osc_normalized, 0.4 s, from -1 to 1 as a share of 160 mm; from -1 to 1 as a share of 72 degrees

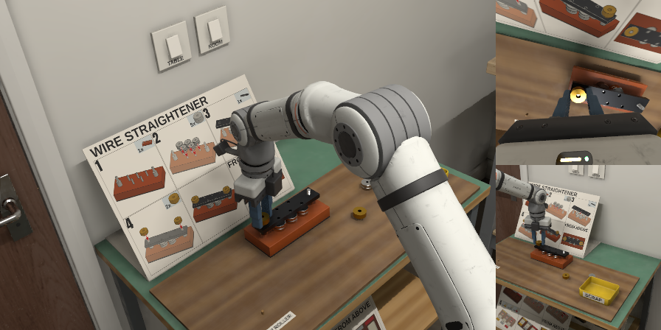R 598 -338 85, 1 0 -100, -5 -100 0, 30. Camera 147 405 825, 44 -69 -57, -88 -47 -10

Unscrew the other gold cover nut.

[0.001, 0.002, -0.002, 0.001, 0.001, 0.089, 0.59]
